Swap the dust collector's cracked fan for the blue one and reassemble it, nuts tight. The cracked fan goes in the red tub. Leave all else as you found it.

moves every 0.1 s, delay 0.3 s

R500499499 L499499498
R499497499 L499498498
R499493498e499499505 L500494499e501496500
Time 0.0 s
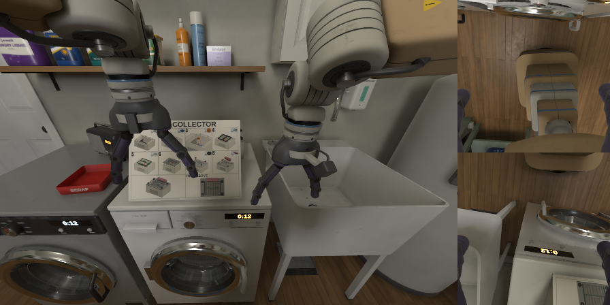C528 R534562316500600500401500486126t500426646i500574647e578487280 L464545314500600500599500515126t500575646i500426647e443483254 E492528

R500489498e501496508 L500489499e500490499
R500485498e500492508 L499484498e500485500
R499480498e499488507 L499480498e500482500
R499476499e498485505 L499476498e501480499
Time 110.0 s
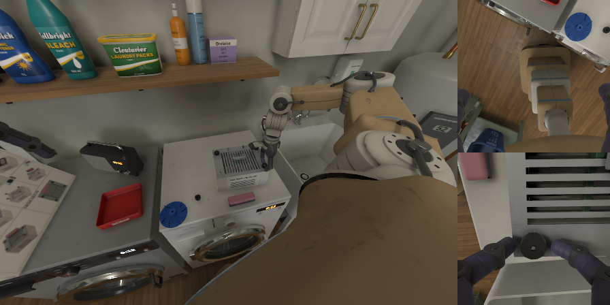C544 R542629364500600501487499599033t500475646i500525646e586539343 L416540280500600500571500571126t500575646i500426647e437477217 E455544

R500498499500495500500t500501500i500495500
R500498499500475500500t500503499i500495499
R500499499500453500500t500509496i500487495
R500499498500442500500t500516493i500480491
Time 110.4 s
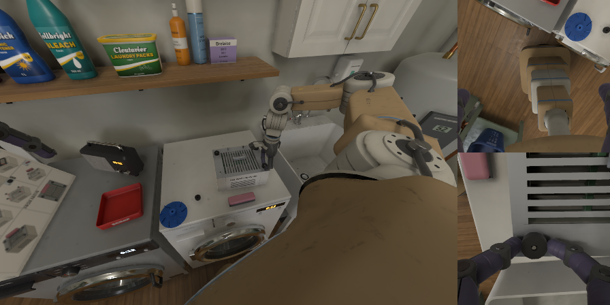C544 R542630364500600500487500599022t500481646i500520647e585539343 L416540280500600500571500571126t500575646i500426647e437477217 E455544

R500498498501441500500t500516493i500479490
R500498499501440500500t500516494i500479491
R500498499500439500500e497497501 Le500503503
R500498499500440500500
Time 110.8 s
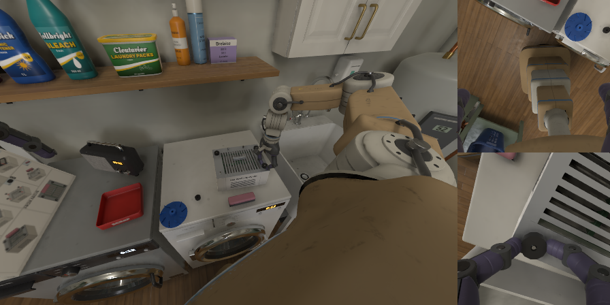C544 R542630364500600499434501575020t500482646i500518646e585539343 L416540280500600500571500571126t500575646i500426647e437477217 E455544

R500498499500441500500
R500498499500440500500
R500498498500440500500
R500498498500440500500
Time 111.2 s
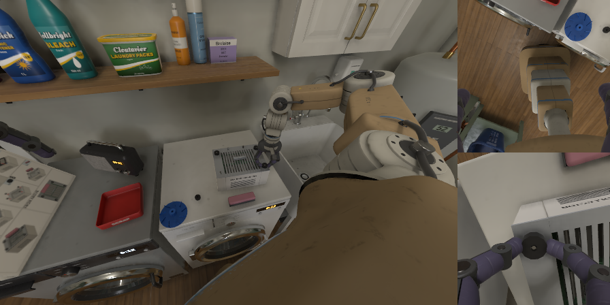C544 R542629364500600500400500495019t500482646i500518646e585539343 L416540280500600500571500571126t500575646i500426647e437477217 E455544

R500498498500439500500e498497501
R500498498500439500500
R500498498500440500500
R500498498500441500500
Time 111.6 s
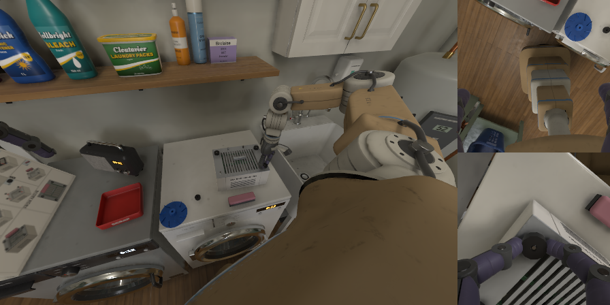C544 R542629364500600499441500420019t500482646i500518646e585539343 L416540280500600500571500571126t500575646i500426647e437477217 E455544

R500498498500440501500
R500498498500440501500
R500498498501439500500e498496501 Le500503503
R500498498501440500500
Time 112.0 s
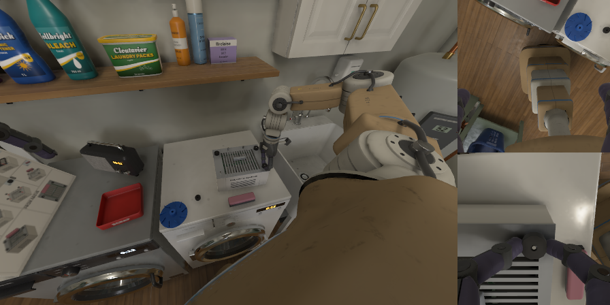C544 R542630364501600499526499403019t500482646i500518646e585539343 L416540280500600500571500571126t500575646i500426647e437477216 E455544

R500498498500440500500
R500498498500440500500
R500498498500439500500
R500498498500440500500
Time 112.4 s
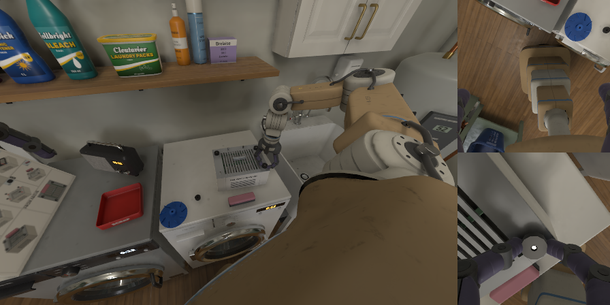C544 R542630364500600500592500460019t500482646i500518646e585538343 L416540280500600500571500571126t500575646i500426647e437477216 E455544

R500498499500444500500
R500498499500465500500
R500498499500487500500
hold
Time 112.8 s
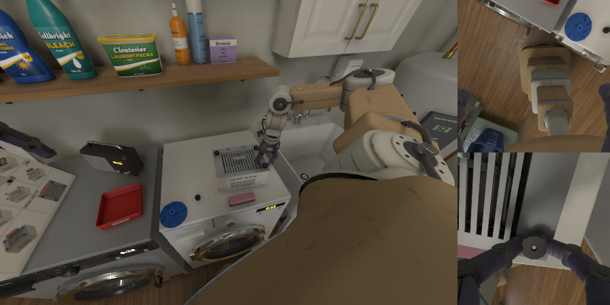C544 R542630364500600500588500547019t500482646i500518646e585538343 L416540280500600500571500571126t500575646i500426647e437477216 E455544

hold
R500498498500501500500t500512496i500484494
Rt500504499i500494499
R500498498500502500500t500499500i500501500
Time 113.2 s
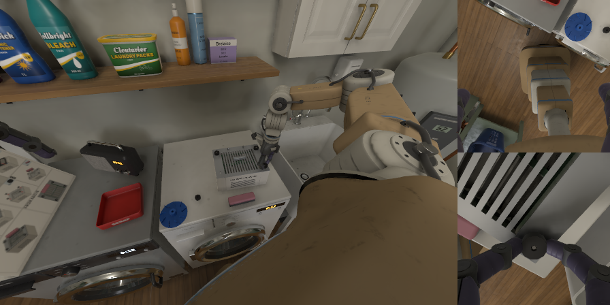C544 R542630364500600500569500572019t500482646i500518646e585538343 L416540280500600500571500571126t500575646i500426647e437477217 E455544

R500498499500506500500t500497500i500503500
R500499499501525500500t500495500i500505500e499498500
R500499498501545500500t500494500i500506500
R500498498500556500500i500504500
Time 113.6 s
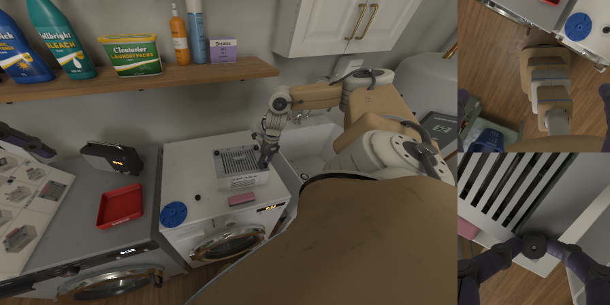C544 R542629364500600499570500571021t500481646i500519647e585538343 L416540280500600500571500571126t500575646i500426647e437477217 E455544

R501498498500559500500
R500498499500559500500
R500499498500560500500
R500498498500561500500e498498501 Le500503503
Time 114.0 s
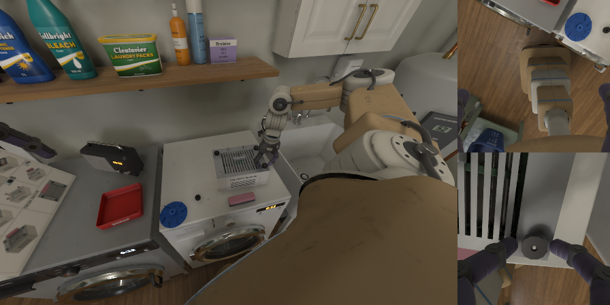C544 R542630364500600500598500521033t500475646i500524647e585538343 L416540280500600500571500571126t500575646i500426647e437477217 E455544

R500498498500560500500
R500498499500560500500
R501499498500560499500
R500498498500560499500
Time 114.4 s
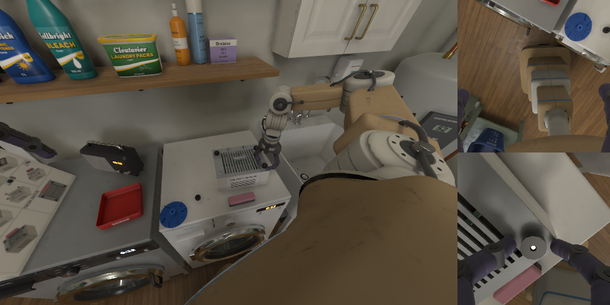C544 R542630364500600500578500437034t500474646i500525646e585538343 L416540280500600500571500571126t500575646i500426647e437477216 E455544

R499498499500559500500
R500498499500561500500
R500498498500559500500e498498501 Le500503503
R500498498500559500500
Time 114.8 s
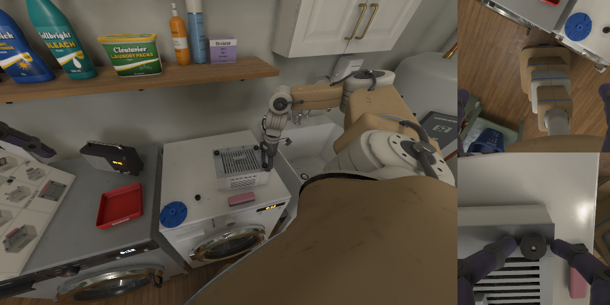C544 R542629364500600500500500400034t500474646i500525646e585538343 L416540280500600500571500571126t500575646i500426647e437477217 E455544

R500498498500561500500
R501499498500560500500
R500499499500560500500
R500498499500561500500
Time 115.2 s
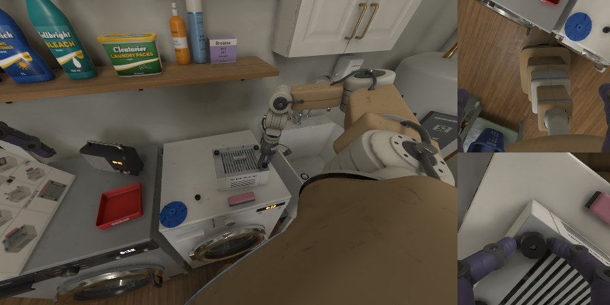C544 R542629364500600500422500438034t500474646i500525646e585538343 L416539280500600500571500571126t500575646i500426647e437477217 E455544

R500498498500559500500
R500498498500559500500e498498501 Le500502503
R500498498500561500500
R500498499500560500500
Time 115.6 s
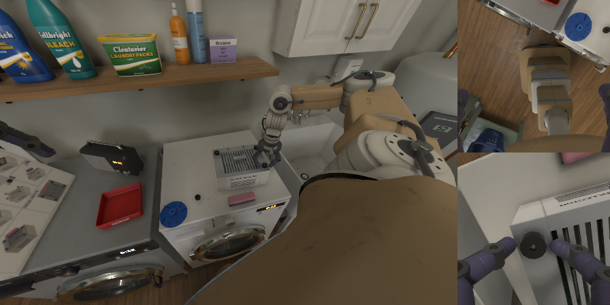C544 R542629365500600500403500523034t500474646i500525646e585539343 L416539280500600500571500571126t500575646i500426647e437477217 E455544

R501499498500556500500
R500498498500535500500
hold
hold
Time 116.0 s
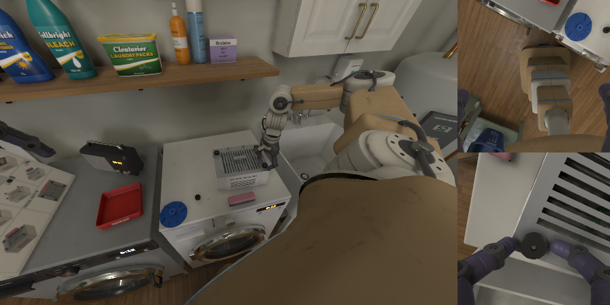C544 R542629364500600500457500590034t500474646i500525646e585539343 L416539280500600500571500571126t500575646i500426647e437477217 E455544

hold
Rt500506500i500495500
R500498498501500500500
hold
Rt500506500i500495500
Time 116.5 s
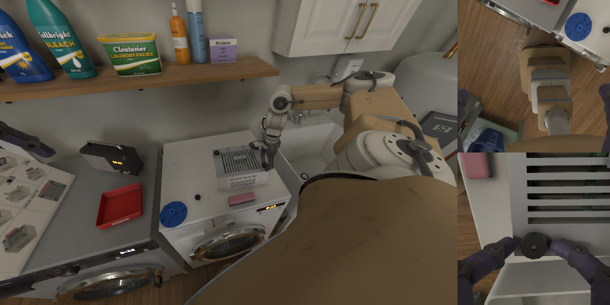C544 R542629364500600500486500599034t500474646i500525646e585539343 L416539280500600500571500571126t500575646i500426647e437477217 E455544

Rt500506500i500495500
R500499499500496500500t500502499i500498499
R500499499500475500500t500506497i500490496
R500499499500453500500t500512495i500482493
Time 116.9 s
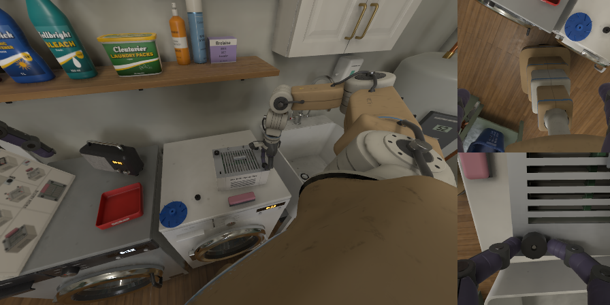C544 R542629364500600500486500599024t500480646i500520647e586539343 L416539280500600500571500571126t500575646i500426647e437477217 E455544

R500499499500442500500t500516493i500478491
R500498498500440500500e498498502
R500498498501439500500t500516494
R499498499501439500500i500479491
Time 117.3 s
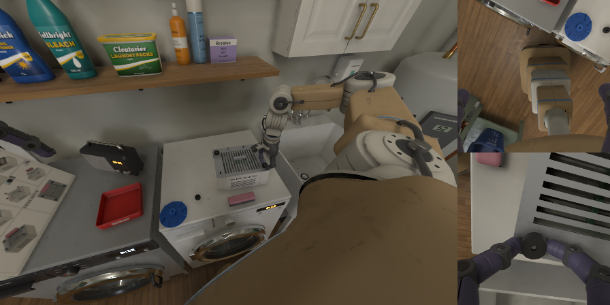C544 R542629364500600500453500588021t500481646i500519646e586539343 L416539280500600500571500571126t500575646i500426647e437477217 E455544

R499498499500440499500
R499498499500441499500
R500498498500439500500e498497501 Le500503503
R500498498500440500500
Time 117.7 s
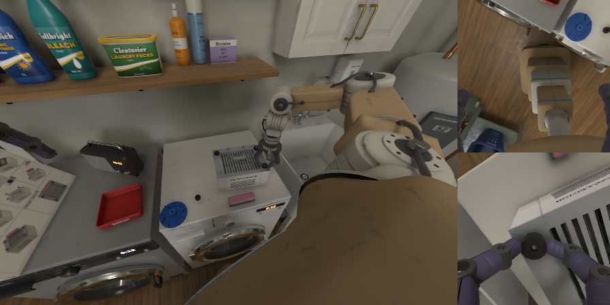C544 R542630364500600500402500517020t500482646i500518646e586539343 L416540280500600500571500571126t500575646i500426647e437477217 E455544

R500498498500440500500
R500498498500439500500
R500498498500441500500
R500498498501439500500
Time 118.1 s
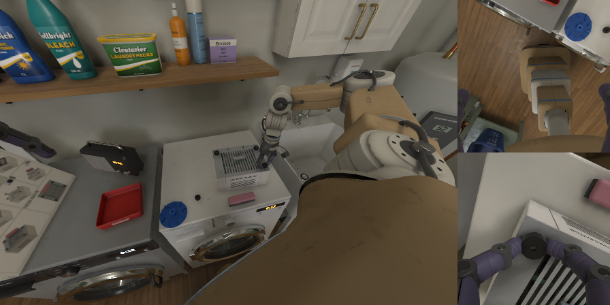C544 R542629364500600500424500435020t500482646i500518646e585538343 L416540280500600500571500571126t500575646i500426647e437477217 E455544

R500498498501441500500e498497501 Le500503503
R500498498500441500500
R500498498500440500500
R500498498500440500500
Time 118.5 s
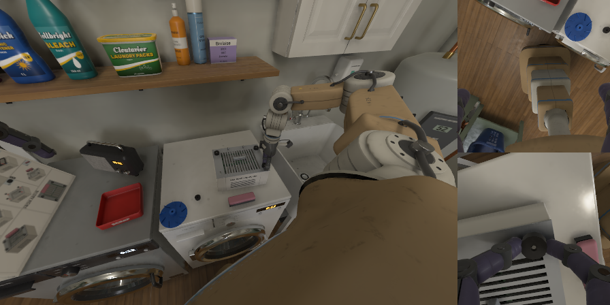C544 R542629364500600500505500400020t500482646i500518646e585539343 L416540280500600500571500571126t500575646i500426647e437477216 E455544

R500498498501440500500
R500498498501440500500
R500498498500441500500
R500498499500439499500e497496502
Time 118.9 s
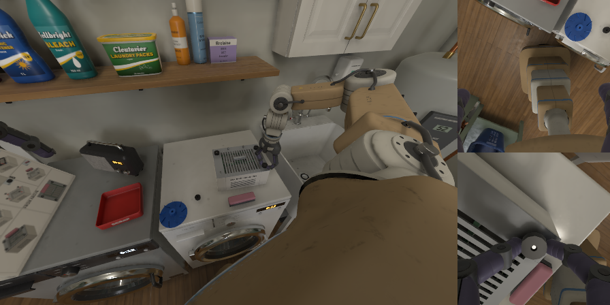C544 R542629364500600500581500441020t500482646i500518646e585538343 L416539280500600500571500571126t500575646i500426647e437477216 E455544

R500498499500440500500
R500498498500445500500
R500499498500464500500
hold
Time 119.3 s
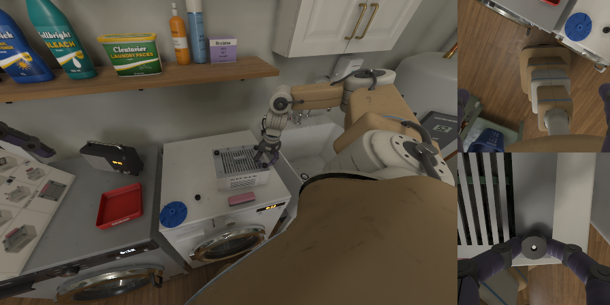C544 R542629364500600500596500526020t500482646i500518646e585538343 L416540280500600500571500571126t500575646i500426647e437477217 E455544

R500498499
R500498499501500500500
hold
hold
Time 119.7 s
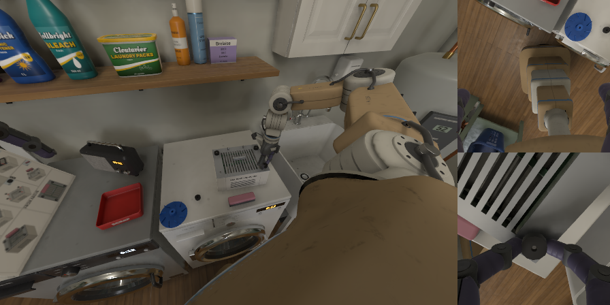C544 R542629364500600500570500572019t500482646i500518646e585538343 L416540280500600500571500571126t500575646i500426647e437477217 E455544

Rt500512495i500484494
R500499499500501500500t500504499i500494499
R500499499500502500500t500499500i500501500
R500498498500506500500t500497500i500503500
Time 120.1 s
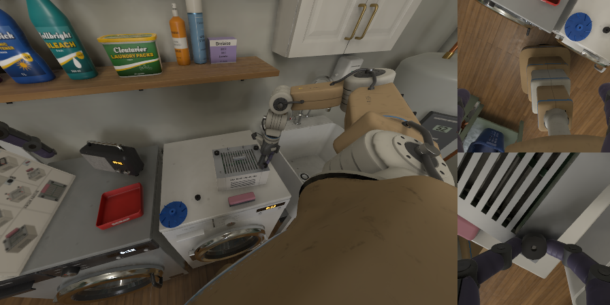C544 R542629364500600500570500572020t500482646i500518646e585538343 L416540280500600500571500571126t500575646i500426647e437477217 E455544

R500499498500525500500t500495500i500505500
R500499498500545500500t500494500i500506500
R500498498500555500500i500504500
R500498498500559500500t500498500e499499500
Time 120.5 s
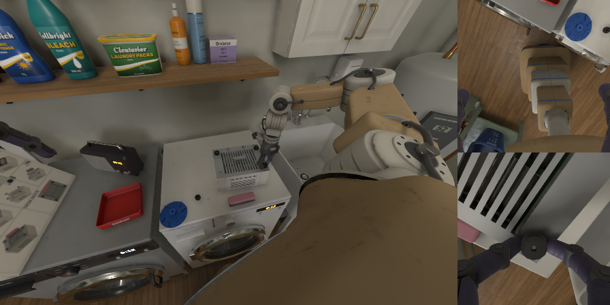C544 R542629365500600500576500565024t500479646i500521646e585538343 L416540280500600500571500571126t500575646i500426647e437477217 E455544

R500498498500561500500
R500498499501560500500
R500498499501559500500
R500498498500560500500
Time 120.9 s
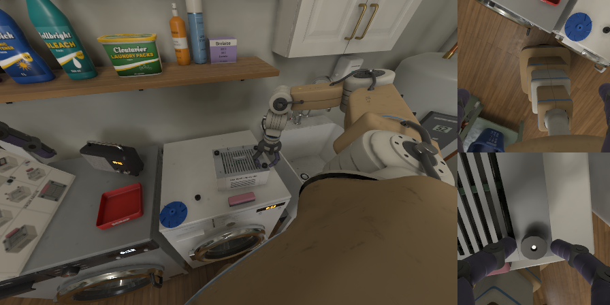C544 R542630364500600500599500488034t500474646i500525646e585538343 L416540280500600500571500571126t500575646i500426647e437477217 E455544

R500499498500560500500e499499501
R500499498500561500500
R500498499500559501500
R500498498500560500500
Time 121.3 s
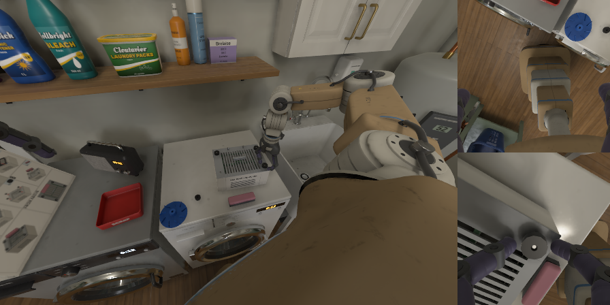C544 R542629364500600500553500415034t500474646i500525646e585539343 L416540280500600500571500571126t500575646i500426647e437477217 E455544

R500498498500559500500
R500498498500560500500e498498501 Le500503503
R500498499500561500500
R500498499500559500500
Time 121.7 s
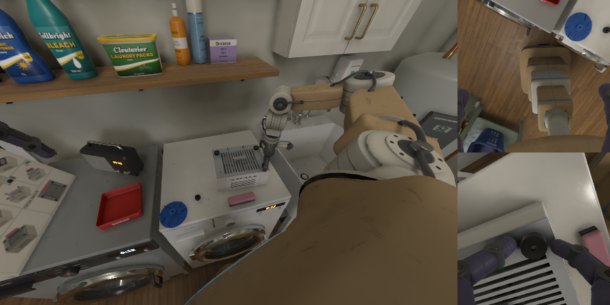C544 R542629364500600500467500406034t500474646i500525646e585539343 L416540280500600500571500571126t500575646i500426647e437477217 E455544

R500499498500560500500
R500498498500560500500
R500498498500559500500
R500498498500560500500
